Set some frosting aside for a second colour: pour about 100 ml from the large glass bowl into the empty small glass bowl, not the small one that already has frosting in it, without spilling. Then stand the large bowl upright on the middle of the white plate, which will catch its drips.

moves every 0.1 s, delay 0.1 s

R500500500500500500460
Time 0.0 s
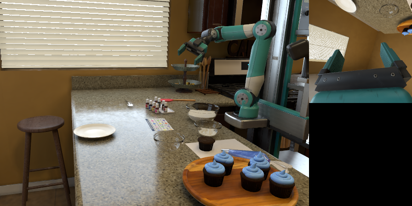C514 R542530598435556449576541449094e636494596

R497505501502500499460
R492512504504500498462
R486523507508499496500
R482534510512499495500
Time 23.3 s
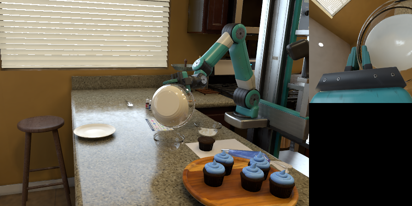C514 R514554531422500437522594473011e598499591

hold
hold
hold
hold
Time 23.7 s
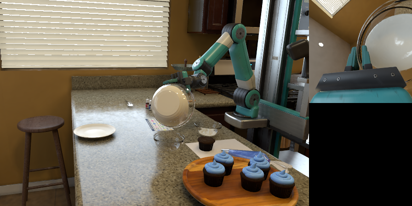C514 R514554531422500437523593472011e598499591

hold
hold
hold
hold
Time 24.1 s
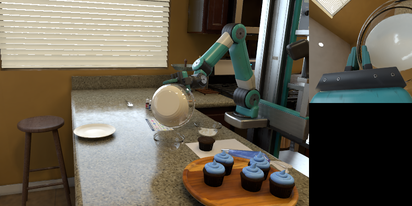C514 R514554531422500437522593472011e598499591

hold
hold
hold
hold
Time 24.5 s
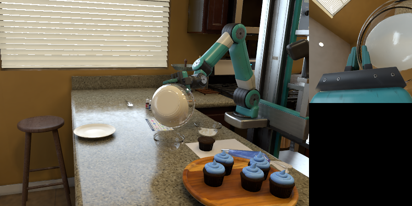C514 R514554531422500437522593472011e598499591

hold
hold
hold
hold
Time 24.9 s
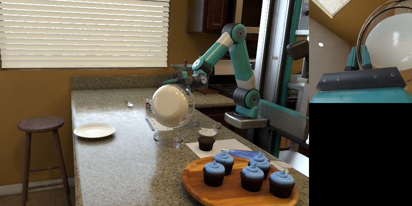C514 R514554531422500437522594473011e598499591

hold
hold
hold
hold
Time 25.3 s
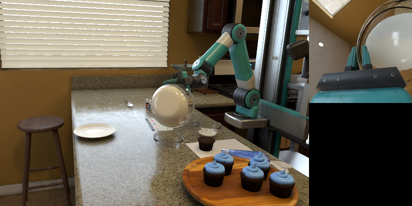C514 R514554531422500437522594473011e598499591

hold
hold
hold
hold
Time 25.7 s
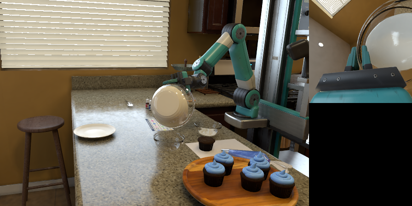C514 R514554531422500437522594473011e598499591

hold
hold
hold
hold
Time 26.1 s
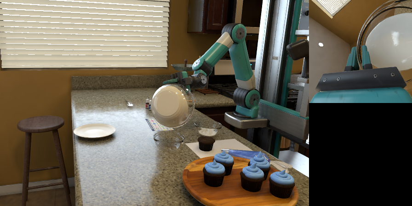C514 R514554531422500437522594473011e598499591

hold
hold
R502499503495500502500
R504500508492500503500
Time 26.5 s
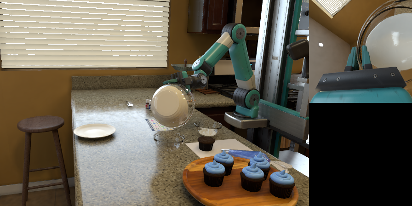C514 R514554531422500437522594472011e598499591

R504501510491500503500
R504499510491500503500
R502499506
hold
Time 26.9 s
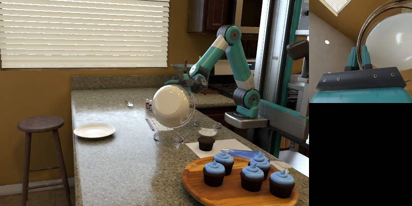C514 R516555535422491437518591464011e592501592

hold
hold
hold
hold
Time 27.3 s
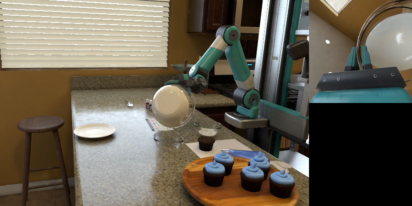C514 R516555536422491437518592464011e591501592

hold
R500496499
hold
hold
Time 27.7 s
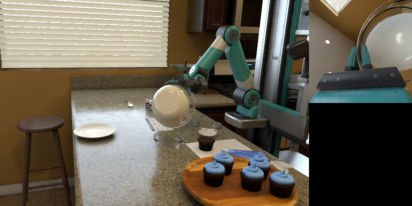C514 R515555536422491438518592464011e591501592

hold
hold
hold
hold
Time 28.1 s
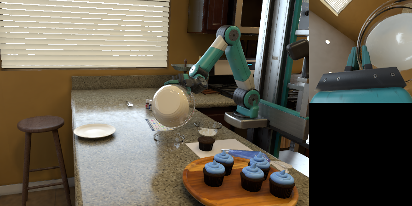C514 R515555535422491437518592464011e591501592

hold
hold
R500463499
R500439499
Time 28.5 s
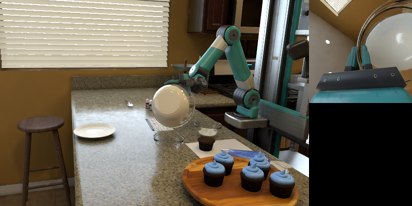C514 R515555535423492437519592465011e591501592

R502473500
R499534500
R498515500
R501462501
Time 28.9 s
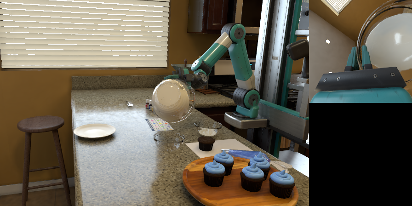C514 R515552535422491438518592464011e598498593

R502478501
R499534500
R498517500
R501462501
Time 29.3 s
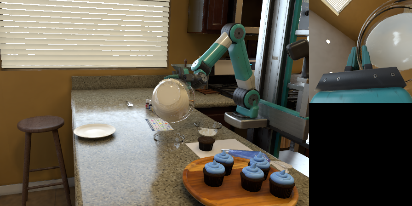C514 R515552535422491438518592464011e598498593

R503478501
R499540500
R498551500
R500518501
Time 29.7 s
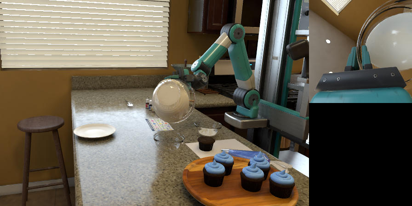C514 R515553535422491438518592464011e597499593

hold
hold
R500499500
hold
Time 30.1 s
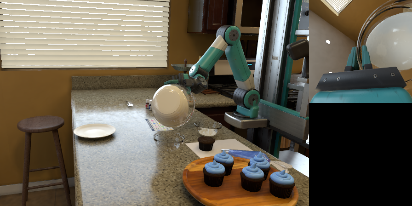C514 R515555535422490438518591464011e592501592

R500498500497500500500
hold
hold
hold
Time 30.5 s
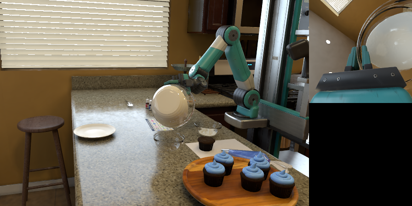C514 R515555536422491438518591464011e591501592

hold
hold
hold
hold
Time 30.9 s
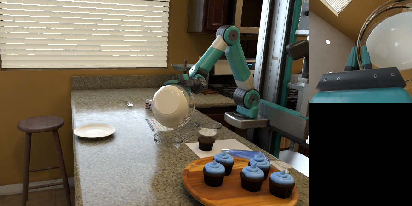C514 R515555536422491438518591464011e591501592

hold
hold
hold
hold
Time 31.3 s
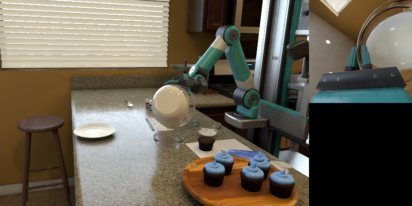C514 R515555535423491437518591464011e591501592

hold
hold
hold
hold
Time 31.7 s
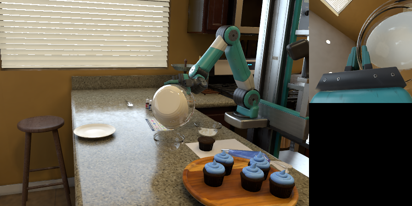C514 R515555535422491438518591464011e591501592

hold
hold
hold
hold
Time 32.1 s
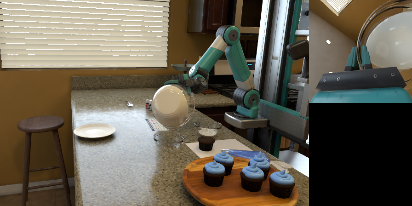C514 R515555535422490438518591463011e591501592

hold
hold
hold
hold
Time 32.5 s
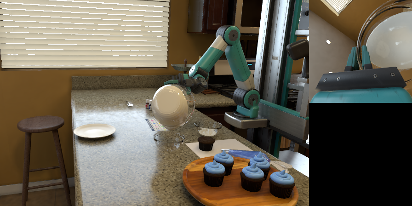C514 R515555536422490438518591463011e591501592

hold
hold
hold
hold
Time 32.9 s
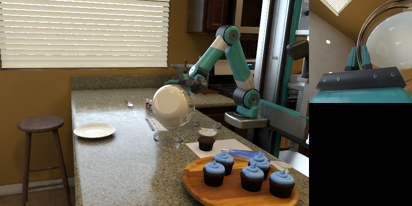C514 R515555536422490438518591463011e591501592

hold
hold
hold
hold
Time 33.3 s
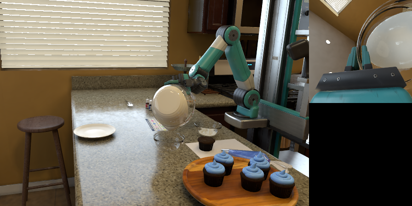C514 R515555536422490438518591464011e591501592

hold
hold
hold
hold
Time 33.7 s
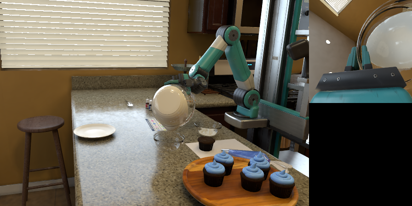C514 R515555535423491437518591464011e591501592

hold
hold
hold
hold
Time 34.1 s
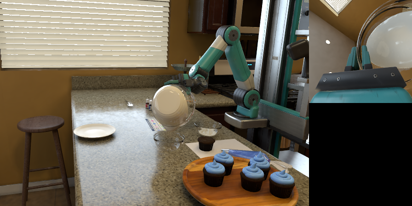C514 R515555536422491438518591464011e591501592

hold
hold
hold
hold
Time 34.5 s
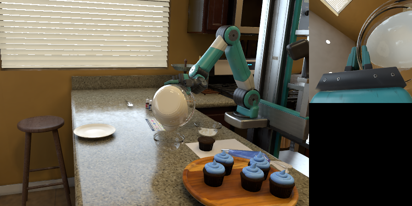C514 R516555535423490437519591463011e591501592

hold
hold
hold
hold
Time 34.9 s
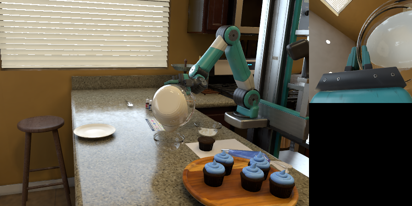C514 R515555535423490438518591463011e591501592

hold
hold
hold
hold
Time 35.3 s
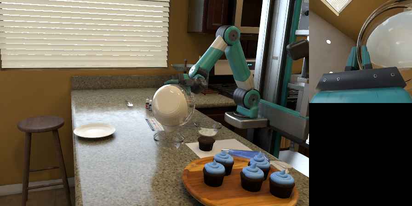C514 R515555535422490438518591463011e591501592

hold
hold
hold
hold
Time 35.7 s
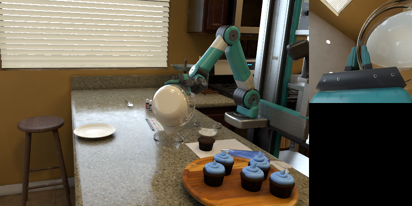C514 R515555535423490437518591463011e591501592

hold
hold
hold
hold
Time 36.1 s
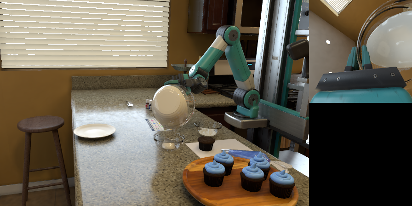C514 R515555535422490438518591464011e591501592

hold
hold
hold
hold
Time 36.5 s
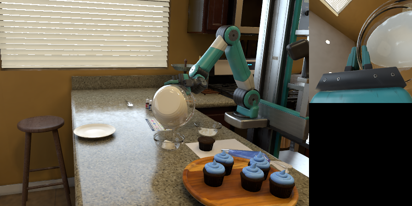C514 R515555536422491437518591464011e591501592

hold
hold
hold
hold
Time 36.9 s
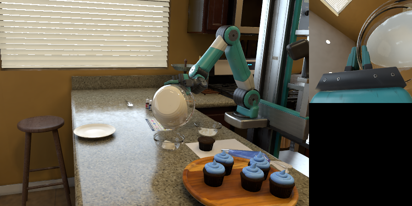C514 R515555535422491438518591464011e591501592

hold
hold
hold
hold
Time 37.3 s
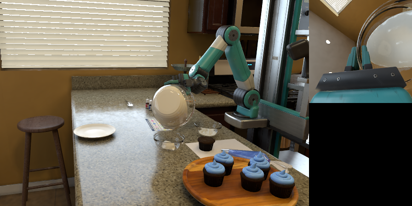C514 R515555536422491438518591464011e591501592

hold
hold
hold
hold
